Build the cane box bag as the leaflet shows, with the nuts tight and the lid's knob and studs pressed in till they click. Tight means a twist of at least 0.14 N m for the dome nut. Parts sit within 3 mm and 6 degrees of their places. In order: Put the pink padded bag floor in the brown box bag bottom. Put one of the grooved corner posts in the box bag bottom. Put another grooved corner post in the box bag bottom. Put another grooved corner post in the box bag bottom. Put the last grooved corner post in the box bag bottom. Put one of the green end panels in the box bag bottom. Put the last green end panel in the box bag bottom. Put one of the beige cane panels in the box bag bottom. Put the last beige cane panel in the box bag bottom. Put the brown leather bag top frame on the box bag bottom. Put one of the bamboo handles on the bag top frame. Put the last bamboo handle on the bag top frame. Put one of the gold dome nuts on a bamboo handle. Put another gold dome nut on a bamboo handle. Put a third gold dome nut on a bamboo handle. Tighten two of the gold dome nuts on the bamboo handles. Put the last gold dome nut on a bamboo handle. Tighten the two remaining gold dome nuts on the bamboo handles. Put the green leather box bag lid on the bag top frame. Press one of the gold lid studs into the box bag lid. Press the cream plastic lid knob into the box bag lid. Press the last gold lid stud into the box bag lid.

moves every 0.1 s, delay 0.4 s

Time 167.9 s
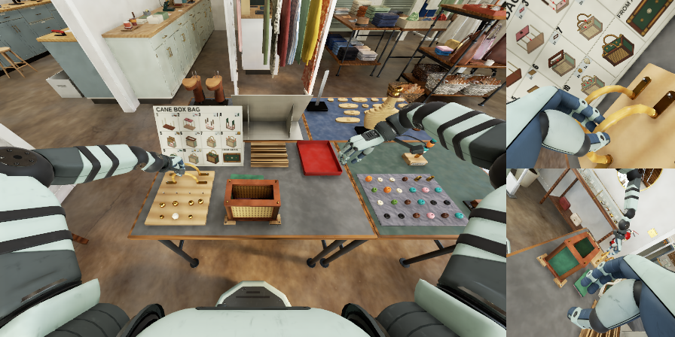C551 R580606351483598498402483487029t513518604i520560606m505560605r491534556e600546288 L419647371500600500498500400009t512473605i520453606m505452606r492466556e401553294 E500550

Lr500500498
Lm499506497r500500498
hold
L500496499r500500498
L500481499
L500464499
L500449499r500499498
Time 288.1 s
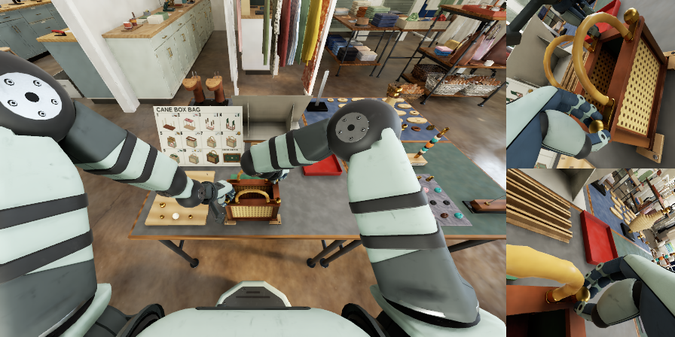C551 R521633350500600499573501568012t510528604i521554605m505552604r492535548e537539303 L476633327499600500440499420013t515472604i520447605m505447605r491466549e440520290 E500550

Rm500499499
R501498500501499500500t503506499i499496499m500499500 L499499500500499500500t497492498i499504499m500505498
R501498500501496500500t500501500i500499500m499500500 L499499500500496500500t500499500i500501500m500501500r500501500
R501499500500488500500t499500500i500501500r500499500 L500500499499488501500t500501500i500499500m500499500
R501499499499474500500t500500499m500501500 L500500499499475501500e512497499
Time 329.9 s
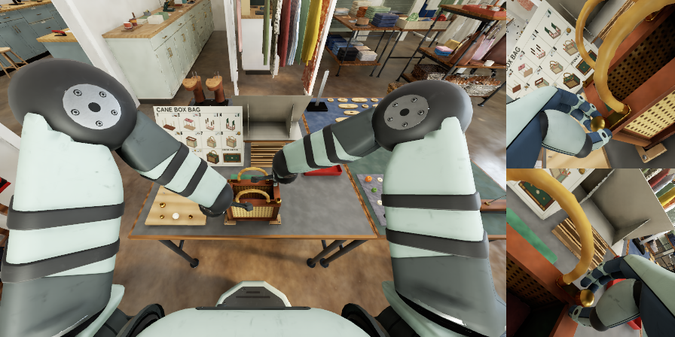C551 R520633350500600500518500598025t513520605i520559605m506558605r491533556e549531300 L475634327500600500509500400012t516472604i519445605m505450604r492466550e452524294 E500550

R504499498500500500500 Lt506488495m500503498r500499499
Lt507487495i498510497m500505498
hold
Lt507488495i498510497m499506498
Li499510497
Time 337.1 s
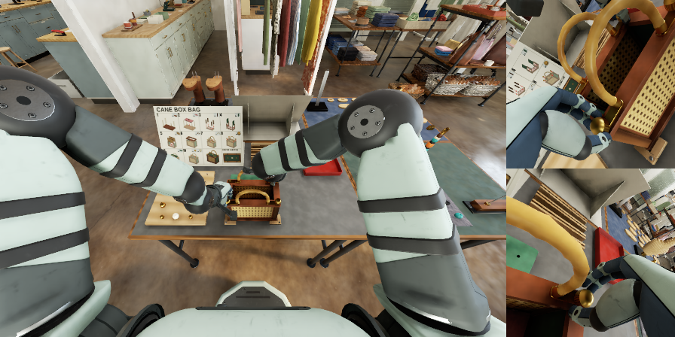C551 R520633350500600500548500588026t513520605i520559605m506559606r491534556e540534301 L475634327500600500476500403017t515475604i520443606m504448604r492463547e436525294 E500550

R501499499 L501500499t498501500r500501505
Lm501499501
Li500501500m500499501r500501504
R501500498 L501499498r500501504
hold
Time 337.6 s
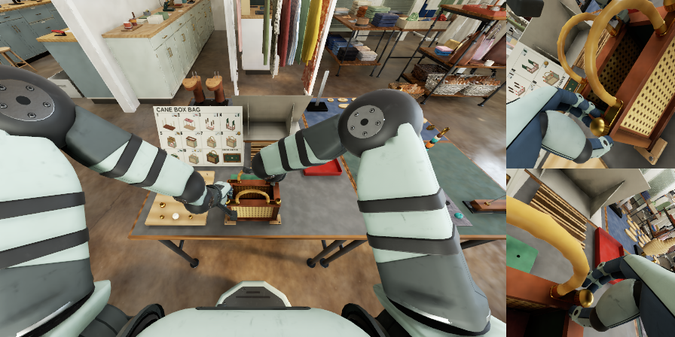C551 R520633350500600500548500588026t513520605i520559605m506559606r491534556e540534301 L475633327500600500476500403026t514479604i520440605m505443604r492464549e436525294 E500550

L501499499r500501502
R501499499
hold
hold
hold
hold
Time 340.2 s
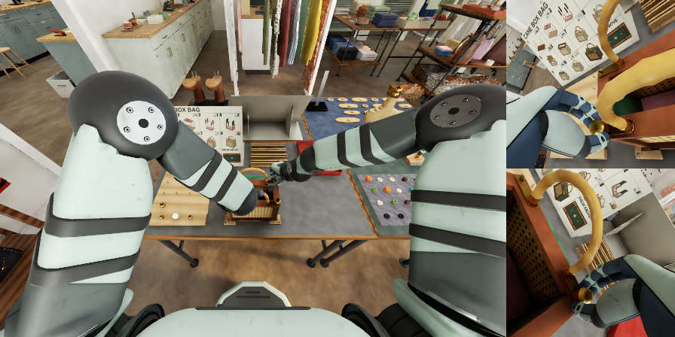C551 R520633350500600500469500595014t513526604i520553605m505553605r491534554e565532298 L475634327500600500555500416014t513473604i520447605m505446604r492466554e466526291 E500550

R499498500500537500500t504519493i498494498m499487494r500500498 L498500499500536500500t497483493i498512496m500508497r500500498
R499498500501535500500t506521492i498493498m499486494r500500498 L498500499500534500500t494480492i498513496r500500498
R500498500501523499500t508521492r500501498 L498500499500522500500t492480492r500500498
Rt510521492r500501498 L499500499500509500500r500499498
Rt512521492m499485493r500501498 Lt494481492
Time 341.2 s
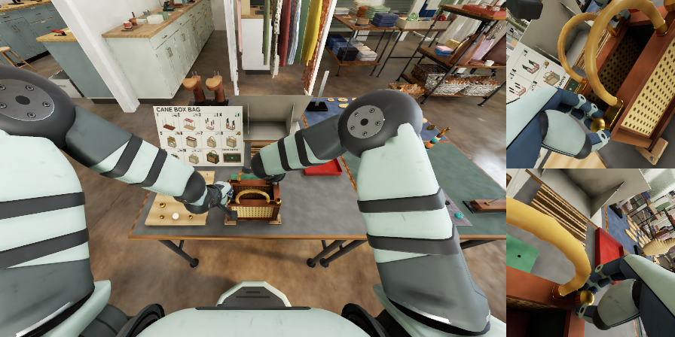C551 R520633350500600500548500588012t507527603i520550604m504554606r491535548e540534300 L475633327500600500476500403013t516473604i521446605m505449604r492465548e436525294 E500550

R501499499500494500500m500501500r500499501 L500500499500493500500r500501501
R501499498500482500500t500499500i500501500 L501500498499481500500i500499500m500498500
R501499498500469501500i500501500m500501500 L501499498500469500500t500501500
R502500497499462501500t500498500i500503500m500503500 L503499498501462500500t500502500i500498500m500497500
R503500497499457501500t500496500i500504500m500505500 L504499498500456500500t500504500i500497500m500496501
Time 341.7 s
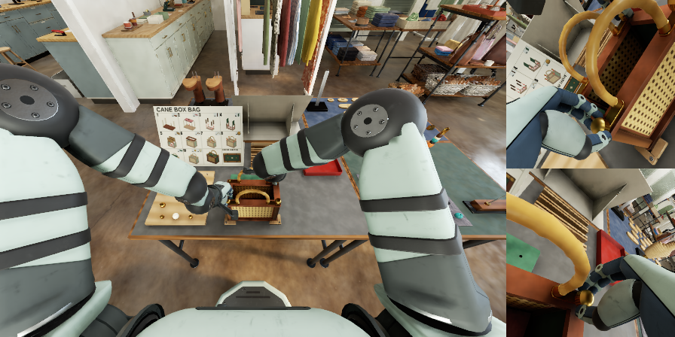C551 R520633350500600500545500590015t506525603i520551605m505554606r491535548e541534301 L475633327500600500480500402015t516474604i521445606m505448604r492465548e437525294 E500550

R501500498500455501500t506500501i500500501m501498499r500499507e552505498 L502499499500455500500t497501501i499503500m500500501r500501507
R500499499501470500500t506505501i500501500m501494499 L500499499501470500500t497497501i498507500m500504501
R499499499500489500500t505505501i500501501m501494500 L499500499
Rt502505500m500495500 Lt499494500i499506500m500500499
R497499498500501500500i499498499m500499499 Lt500495499i500504499m500503499
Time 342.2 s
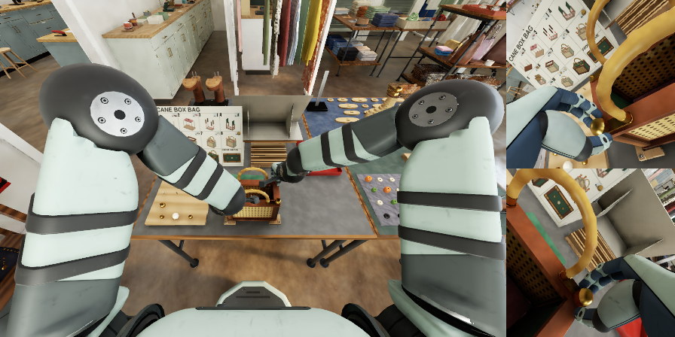C551 R520633350500600499481501598022t506522604i520555605m504559606r491534548e557530299 L475633327500600499544499410022t516477604i521442606m505444605r492466548e461524292 E500550

Rt502512496i499493498m500495497r500500499 Lt501486495i499507497m500506497r500499499
Rt503520492i498490496m500491495r500500497 Lt501484494i499508496m500508497r500500497
R499500499500501500500t504520492i499490497m499490495 L500500499500501500500t501484494i498508497m500508497
R499499499500503500500m499490496 L499499499500503500500t501483494i498509497r500500498
R499499499500514500500r500500498 L499499499500515500500m499508497r500500498
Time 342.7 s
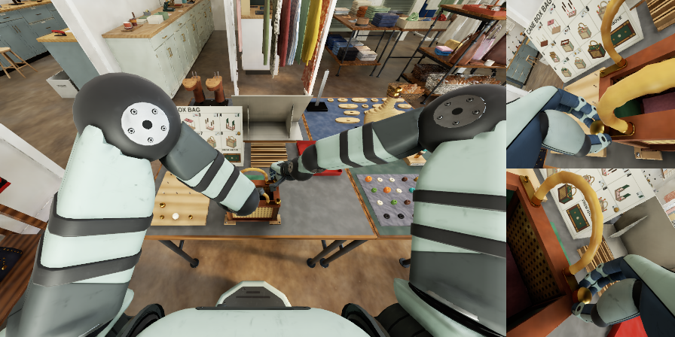C551 R521633350500600500465500594016t511526605i520555605m505554606r491534555e566532298 L475634327500600500559500419016t513475605i520448606m505446605r492467555e467526292 E500550

R498499499500528500500r500500498 L499499499500528500500r500500498
R497499499500535499500t504520492i497489497m500490496r500500498 L498499499500534500500r500500498
R497498500501536499500t506521492i497488496r500500498 L497499499500536499500e455497507
R498498501501536500500r500501498 L497499500500536500500t498483494r500500498
R498498501501536500500t511521492r500501498 L497500500500534500500t496481493i499511497m501508497
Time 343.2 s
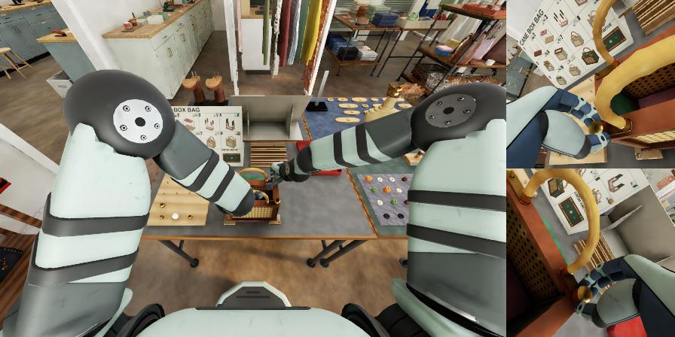C551 R520633350500600499479501598011t510528604i521554605m504551604r492534552e563531299 L475634327500600500545500411013t514474604i520449605m505447605r492466551e465525292 E500550

R497499500500523500500i498488496m500495498r500501498 L498499500500522500500t495479492i498511496m501509496r500499498
R496499500500508500500t511519492i497485495m500498500 L498499500500508500500t493479491m501510495
R498500500500502500500 Lt493480491m500512494
Rt512518493i497484494r500501499 Lt493481492r500499499
hold
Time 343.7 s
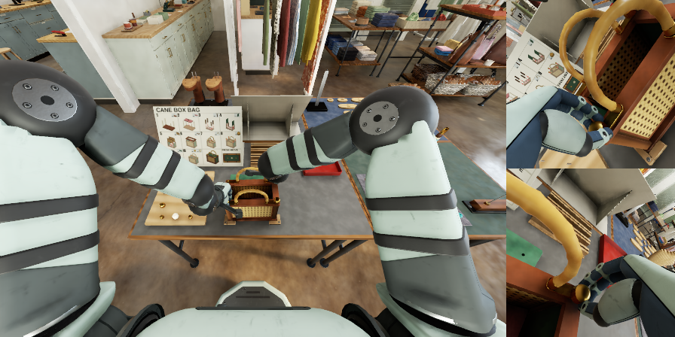C551 R520633350500600500542500591003t506533602i520553605m505545601r491535549e543533301 L475634327500600500483500401009t519471604i520451605m505448605r492466549e442524294 E500550

Rt513517494i498486496m500499501 Lt492481492i499508497
Rt513515495i497487496m500500501r500501500 L496500499500500500500
Rt513513495i497488496m500501501
R499499499500500500500t513510497i497489497m500503501 L499500499500500500500t491481492r500499500
hold
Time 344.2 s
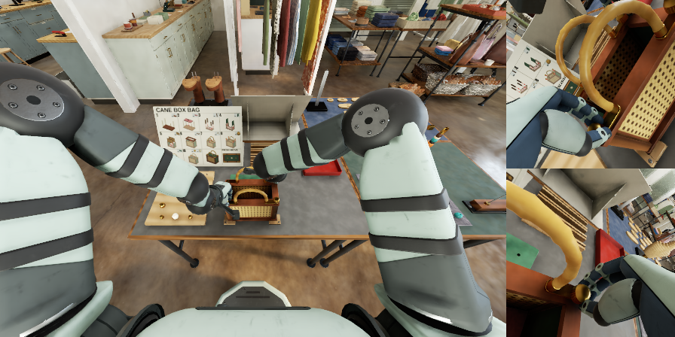C551 R520633350500600500546500589002t506534602i521553605m505544602r491536547e541534301 L475633327500600500480500402008t518470604i519452605m506448605r492465547e438524294 E500550

R498500500t512509497i497488496m500499499
Rt510510497i498487496m500497499
Lt491481491i500507497m498511495
Rt507507498i499491498 Lt494487495i500505498m499508497
R494500501t502502499i499498499m500501500 L496500499499500500500t498496499i500502499m500502499
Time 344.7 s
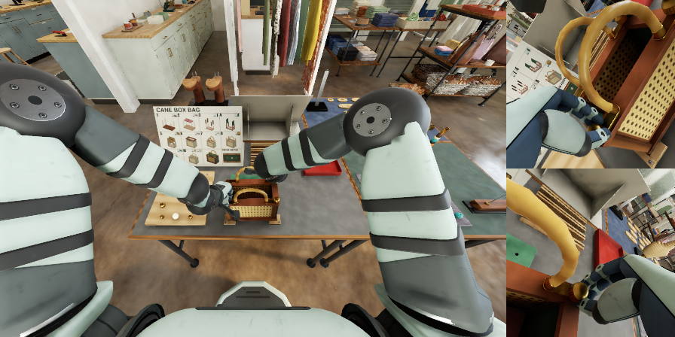C551 R521633350500600500546500589004t510533603i520554606m505547604r491536547e541533301 L476633327500600501479501402008t517471604i519452605m506448605r492464547e438525294 E500550

R493501501t500500499i500501500m500502501 L495501499t501500500i499500500m501500500
Ri500502500m500503501 Lt500501500i499500500m501500500
Rt502499500m500503500 Li499499500m500499500
Ri500501500m500503500 L497500500499499501500t498500500i500499500
Rt505497501i500503500m500505500 Lt497503500i500497500m500496500
Rt507491501i500506499m500510501r500499503 Lt495507500i500492500m500494500r500501503
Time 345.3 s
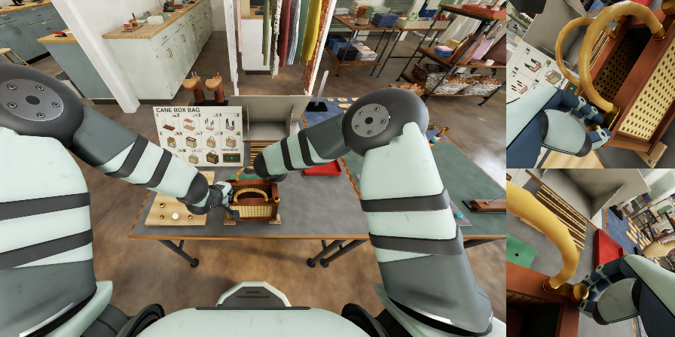C551 R521633350500600500546500589005t508532603i520554606m505544603r491536547e540534301 L475633327501600501479501402010t518472604i519451605m506446605r492464547e437525295 E500550

Rt509488501m500513501r500498505 Lt493508500i501490500m500495500r500502505
Rt508488501i500502500m501510501r500498506 L498500499t493507500i501492500m499498500r500502506
Rt503494501i500499500m501505501r500499505 Lt497502500i501497500r500501505
Rt499499501m500500501r500499504 Li501501500
Rt498502500m500498500 Lt501498500r500500502
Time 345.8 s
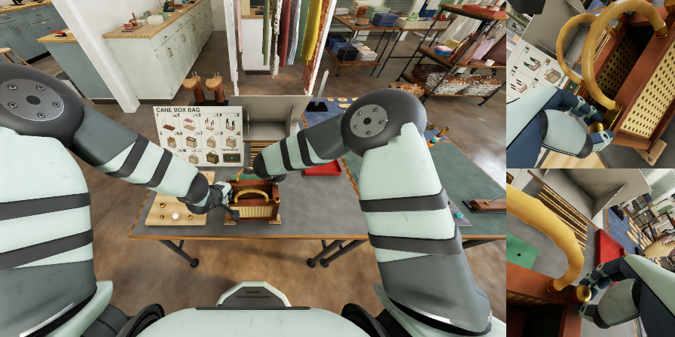C551 R520634350500600500546500589015t508527603i520558606m505552604r491536547e541534301 L475634327500600500479500402019t517476605i519446605m506443605r492464548e438524294 E500550

R502499499m500498500 Lt501499500
L501499499
R501499499
R501499498 L501499499
hold
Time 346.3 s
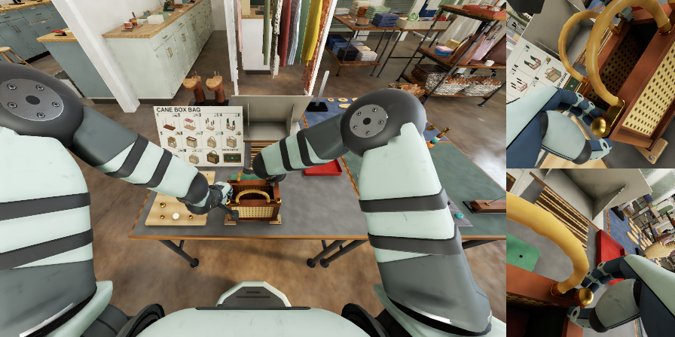C551 R520633350500600500546500589029t514518605i520559605m505560605r492534555e541534301 L475634327500600500480500402028t512481604i520440605m505441605r492466554e438524294 E500550

L501500499
L501500499
hold
hold
R500500499500484500500t499501500i500499500m500499500 L501499498500485500500m500501500
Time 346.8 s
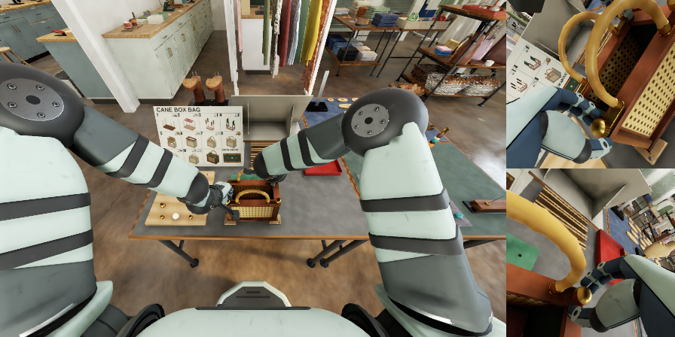C551 R520633350500600500546500589027t513519604i520559605m505559605r492534555e541534300 L475634327500600500480500402027t513480604i520441605m505441605r492466555e439524294 E500550

R499500500500468500500t500504500i500498500m500498500 L501499497500469500500t500499500i500501500
R502499499500461501500t499500500i500499500m500499500 L503499497500461500500
R503500499499456501500t500500501 L503499498500455500500
R501499499500456501500t500499500m500501500 L502499499501456500500
R499499500501473501500 L500500499501473500500
hold
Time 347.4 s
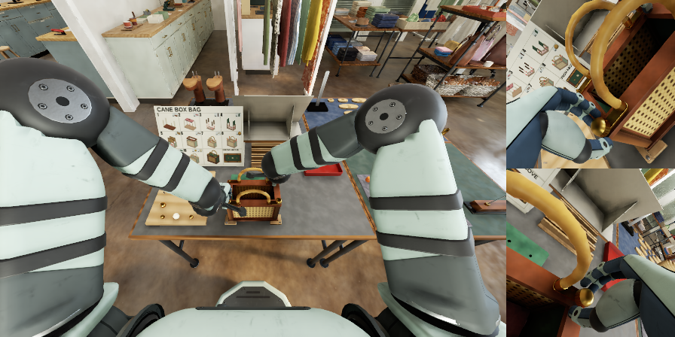C551 R520633350500600500524500597025t513520604i520558605m505558605r492534555e548532300 L476634327500600499502499400027t513480604i520441605m505441605r492466555e451523293 E500550

L497500499500499500500
hold
R500499498500500500500
hold
L500499499t500498500i500501500m500502500
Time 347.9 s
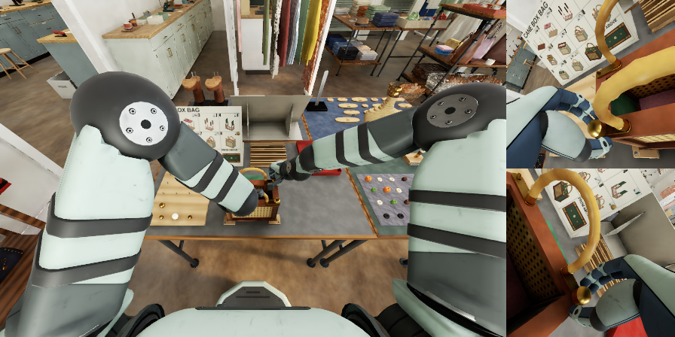C551 R520633351500600500468500595025t513521604i520558605m505559605r492534555e563531298 L475634326500600500556500417025t513480604i520442605m505442605r492466555e466526291 E500550

Lt500495500i500504500m500505500
L498500498m500505500
L498500498t500496500i500504500m500506500
Lt500496500i500501500m500500499
R500500498500501500500 L500499499500501500500t500498500i499500500
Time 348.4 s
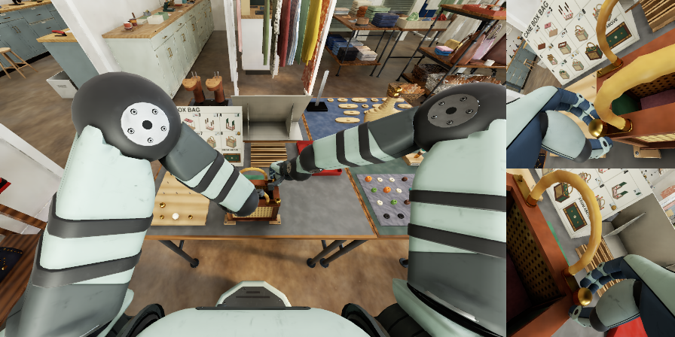C551 R520633350500600500468500595025t513521604i520558605m505559605r492534555e564531298 L476634326500600500556500417025t513479604i520442605m505442605r492466555e467526291 E500550

Lt500492498i499505499m500505498
R499499499 Lt501484494i498509497m500511496r500500497
R499499499500504500500 L499500499500504500500t502478491i498513496m499514495
R499499499500517500500 L499500499500517500500
R499499499500530499500 L499499499500530500500t502478491r500500498
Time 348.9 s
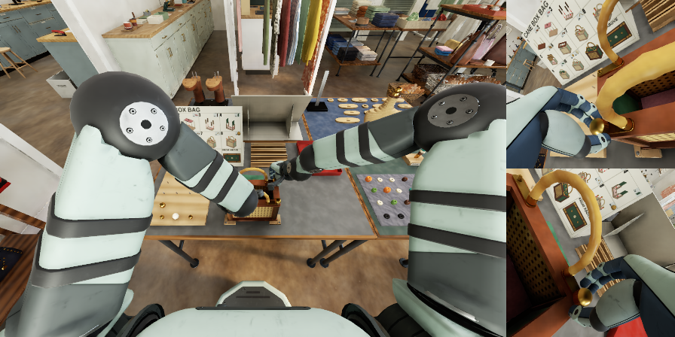C551 R520633350500600500468500595025t513521604i520558605m505559605r492534555e564531298 L475634326500600500556500417017t513475605i520445605m505445605r492466555e467526291 E500550

R498498499500535499500 L499499499500536500500r500500498
R498499500500536499500 L498500500500536499500t499479491i499512496r500500498e452499508
R499499500501537499500 L499500500500536500500
R499499499501533500500 L500500499500533500500t493479492m501508497r500500498
R500499499501519500500 L500499499500520500500
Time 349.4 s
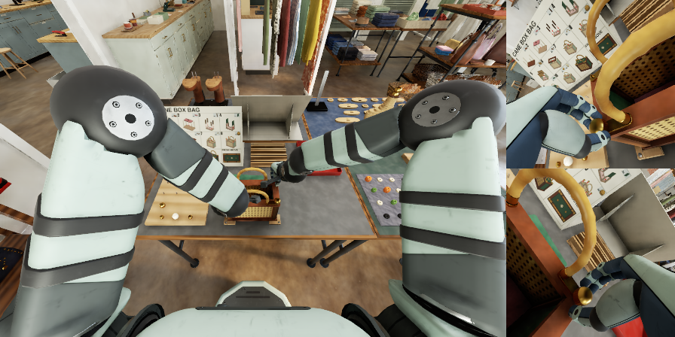C551 R520633350499600499492501600025t513521604i520558605m505559605r492534555e556530299 L475634326500600499534500406013t515473604i519446605m504448605r492466552e461524292 E500550

R501500499500506500500
L502499499t495479491r500499498
hold
hold
hold
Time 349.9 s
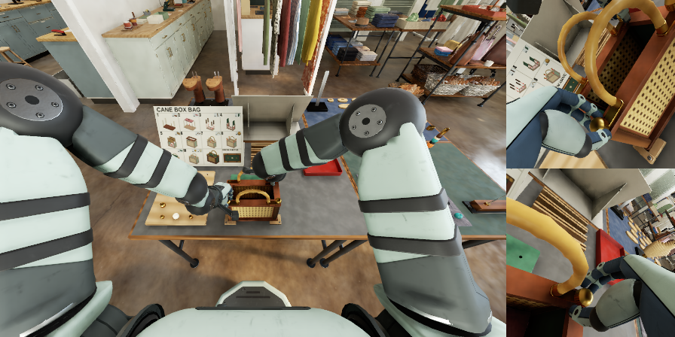C551 R520633350500600500548500588025t513521604i520558605m505559605r492534555e541534300 L476634327501600500477500403011t516472604i521446605m504451604r492466549e438524294 E500550

Lt496485494i498509497m500504498r500499500
Lt499496499i499503500m500501500r500499500
Lt500501500i500499500m500499500r500501500
Lr500501500
Lm500499500
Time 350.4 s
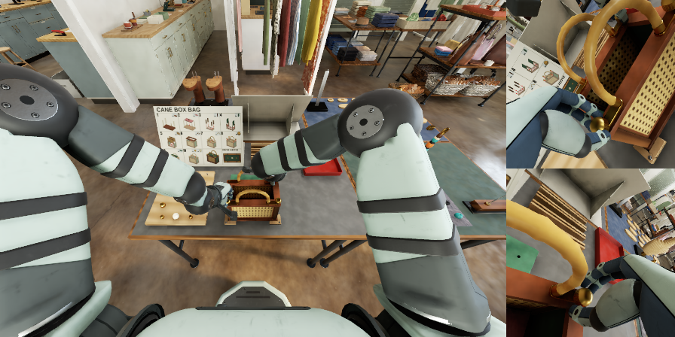C551 R520633350500600500548500587025t513521604i520558605m505559605r492534555e540534300 L475634327500600500476500403011t515472604i521446605m505451605r492465547e437524294 E500550

Lt499500500i500499500m500499500
Lt500503500i500497500m500497500
Lt498506500i500494500m501492500r500501503
Lt498506500i499496500m501491500r500501505
Lt498504500i499499500r500500506
Lt498501500i499502500m500498500r500500505
L501500499m500501500
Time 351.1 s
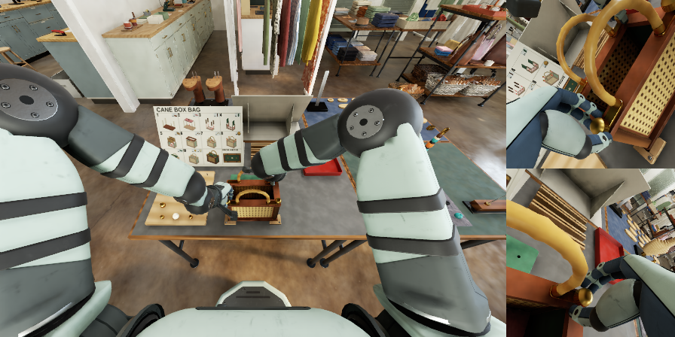C551 R520633350500600500548500588025t513521604i520558605m505559605r492534555e540534300 L475634327500600500476500403019t516476604i521442606m504447605r492465547e437524294 E500550

Lr500500502
L501499499
Lr500500501
hold
hold
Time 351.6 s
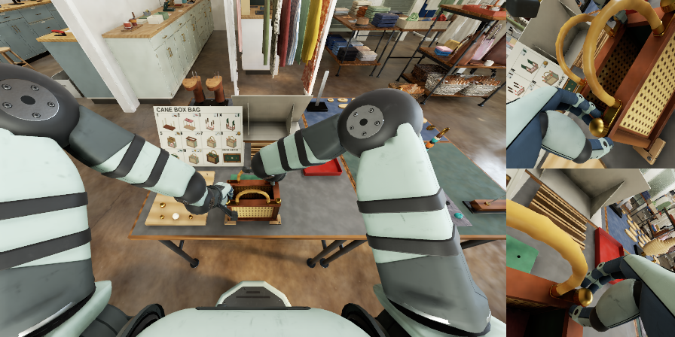C551 R520633350500600500548500588025t513521604i520558605m505559605r492534555e540534300 L476634327500600499476500403027t513480604i520441605m505440605r492466554e437525294 E500550

R500485499t500498500i500502500m500501500 L501483499t500502500i500498500m500498500
R500472496500499500500e509484491 L501466499
R501472479500492500500t500499500 L501453497i500498500
R502479463500483500500 L498448498e480475462
R502488454500477500500 L486462501500499500500e472487470
R501498453500477500500 L471483504500497500500e468499483
R500509466500483500500 L460507507500496500500e466511498
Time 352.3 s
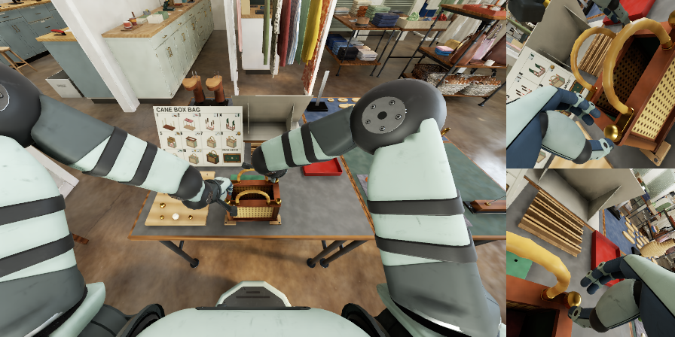C551 R520626349500600500546500589028t513519604i520560605m505559605r492534555e542530297 L476624326500600500476500403030t513482605i520440606m505439605r492466555e436519288 E500550

R500516481499490500500 L454525509500496500500e463521507
R500512492 L452532508500496500500e462527509
L452532507500495501500e461529505
L453531505500495501500e462531501
L454530504500496500500
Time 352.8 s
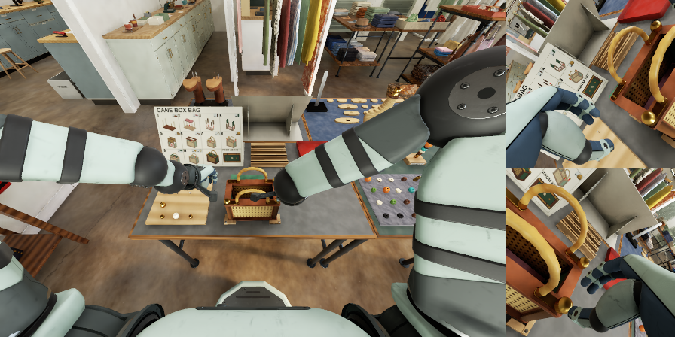C551 R520624329500600500512500599028t513519604i520560605m505560605r492534555e551520292 L462614330500600500480500402031t513482605i520439606m505439605r492466555e420514277 E500550

L453530506500496500500
L453531507500495501500
L453531507500495501500
L454530507500496500500
R501500499 L454530506500496500500
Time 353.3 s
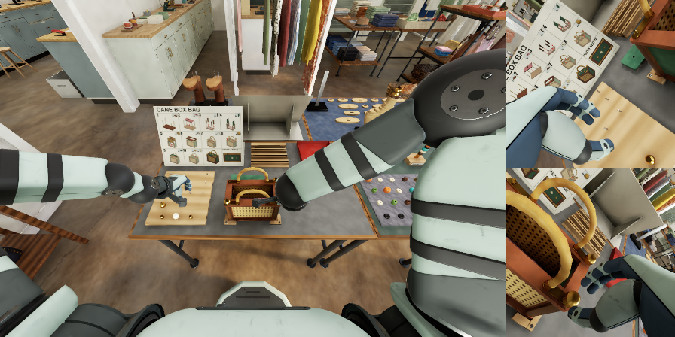C551 R521626327500600500511500599028t513519604i520560605m505560605r492534555e552521292 L436632333501600499488500401031t513482605i520439606m505439605r492466555e399530277 E500550

L456529505501496500500
L463524505501496501500
L473517504500497501500
L486509501
hold
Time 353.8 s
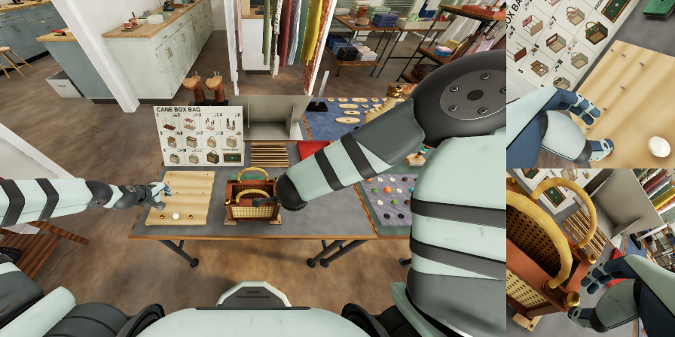C551 R521626327500600499511501599028t513519604i520560605m505560605r492534555e552521292 L410649338500600499497499400031t513482605i520439606m505439605r492466555e386546273 E500550

hold
hold
hold
hold
L502498500
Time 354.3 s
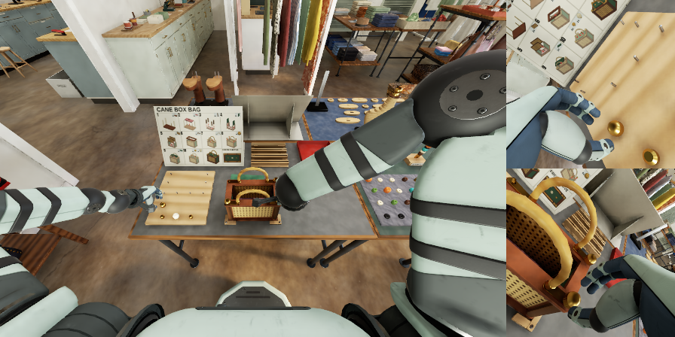C551 R521626327500600499511501599028t513519604i520560605m505560605r492534555e552521292 L400656339500600499500499400031t513482605i520439606m505439605r492466555e384552273 E500550

R501500499 L502498500
hold
hold
hold
L502511502t500498500i500501500
L503523505t500499500m500501500
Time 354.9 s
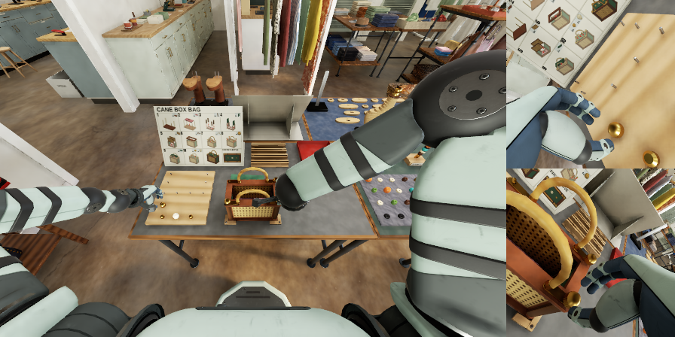C551 R521626327500600499511501599028t513519604i520560605m505560605r492534555e552521292 L400656340500600500500500400031t513482605i520439606m505439605r492466555e384552273 E500550

R501500500 L502523504
L501516501
L500508499
hold
hold
Lt500498500i500502500m500501500
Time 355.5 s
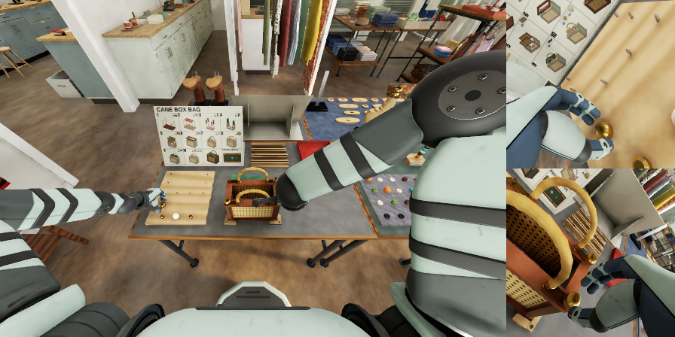C551 R521626327500600499511501599028t513519604i520560605m505560605r492534555e552522292 L401664341500600499500499400029t513481605i520440605m505440605r492466555e385557278 E500550

Lt500495500i500506500m500504500
L501499499
Lt500495500i500506500m500504500
Lt500496500i500504500m500504500
Lt500496500m500504500
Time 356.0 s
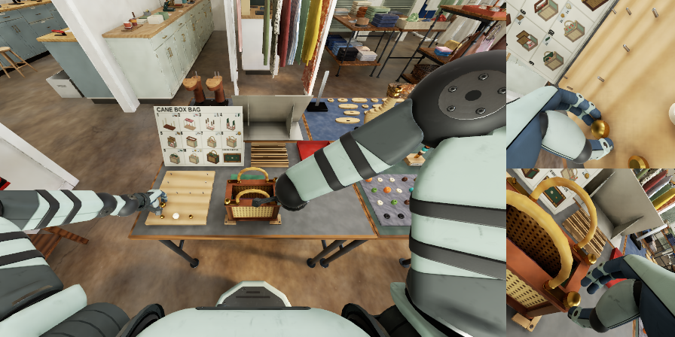C551 R521626327500600499511501599028t513519604i520560605m505560605r492534555e552522292 L401666342500600500500500400027t513481605i520441606m505440605r492466555e386559280 E500550

Lt500499499m501500500
Lt500495499i499504499m500501500
Lt501491497i499506498m500503498r500500498
Lt501488497i499506498m499505498
Lt501489497i499506498r500500497
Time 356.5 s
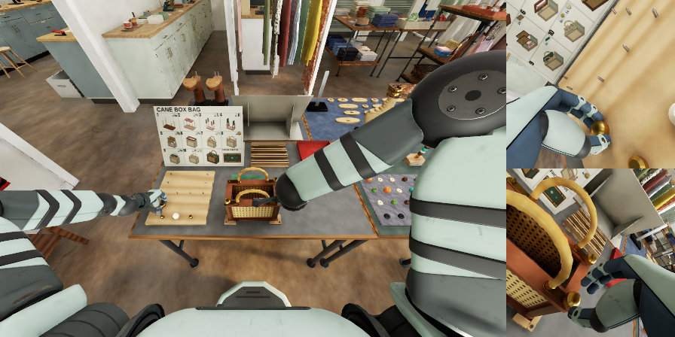C551 R521626327500600499511501599028t513519604i520560605m505560605r492534555e552522292 L401666341500600500500500400017t513476605i520447606m505446605r492466555e386559279 E500550

Lt501489497i499506498
Li499507498r500500498
Lr500500498
Lm500505498r500500498
L502496499
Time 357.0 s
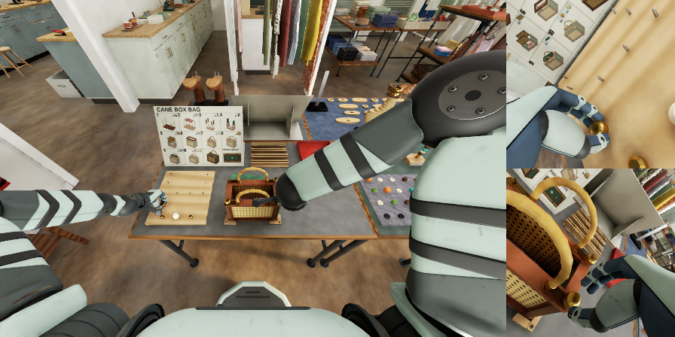C551 R521626327500600499511501599028t513519604i520560605m505560605r492534555e552522292 L401666341500600499500499400014t513474604i520448605m505446605r492466553e386559279 E500550

L507483500r500500498e498492494
L516470501
L532466503500499500500
L546468505500498500500r500499498
L553469506500498500500
L553469506500498500500
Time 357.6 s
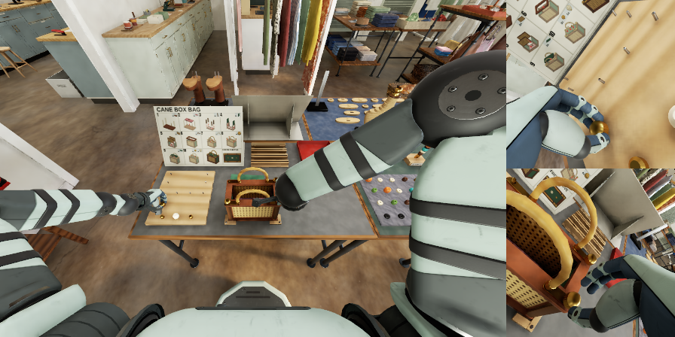C551 R521626327500600499511501599028t513519604i520560605m505560605r492534555e552522292 L402663341500600499500499400014t512474604i520449605m505446604r492466550e385557278 E500550

L553469506
L553469505500498500500r499499499
L554469505e542476518
L554470505500498500500e543480515
L553470505501498500500e546480512
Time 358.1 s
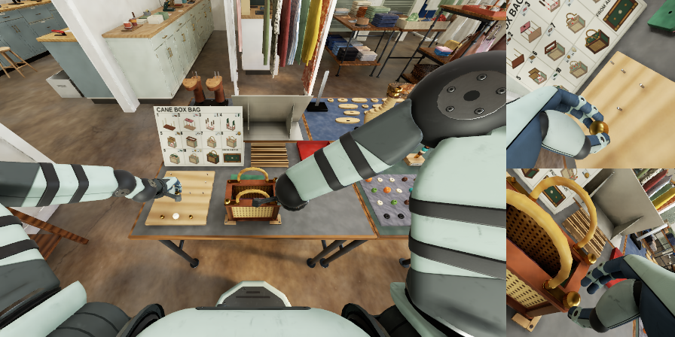C551 R521627327500600499511501599028t513519604i520560605m505560605r492534555e552522292 L425646344500600500503500400014t512474604i520449605m505446604r492465547e395544284 E500550

L553471506501498500500e547481508
L555476506500498500500
L553485505500498500500
L537503503
L519519501
